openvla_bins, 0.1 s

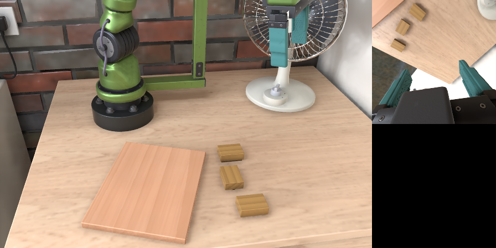R 193 -142 659, 15 81 56, 54 -54 64, 94. Camera 538, 1 -83 -56

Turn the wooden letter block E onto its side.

128 128 128 128 128 128 255
